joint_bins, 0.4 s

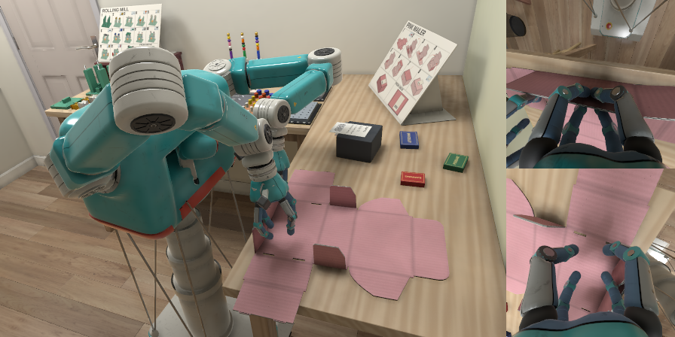R joints 127 37 -113 122 97 -56 -55, 378 -95 70, 25 -10 -96, -89 38 -27, 51, tips 0 -32 123, 32 0 123, 0 33 124, -31 0 123. L joints 90 39 -76 126 85 -71 69, 312 18 56, 3 -27 -96, -79 58 -19, 1, tips 0 8 121, 10 0 121, 0 -6 122, -6 0 122. Torso joints 380. Base. Camera 647 -653 609, -42 74 -52, 90 43 -11

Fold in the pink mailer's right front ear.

131 156 127 126 139 119 95 116 128 128 128 128 128 128 128 128 128 128 128 128 127 128 127 128 126 129 128 1 128 128 128 128 128 128 128 128 128 128 128 128 128 128 128 128
